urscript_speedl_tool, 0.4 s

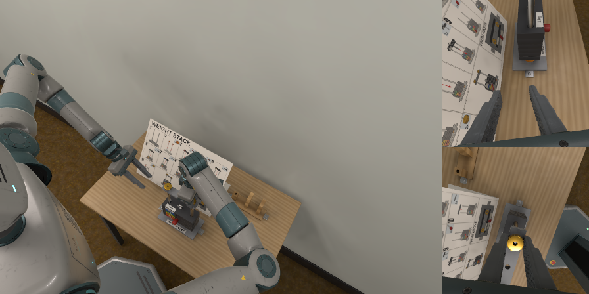R -12 1031 453, 0 100 1, -39 1 -92, 27. L -223 1185 607, 57 79 -22, -36 0 -93, 48. Base. Camera 2047, 8 83 56, 100 -9 0

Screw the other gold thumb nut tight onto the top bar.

speedl(in_tool([0.000, -0.001, -0.002, 0.00, 0.01, 0.32]), a=5) # right
rq_move(223) # right
speedl(in_tool([0.000, 0.000, 0.000, 0.00, 0.00, 0.00]), a=5) # left
rq_move(160) # left
set_base([0.000, 0.000, 0.000])
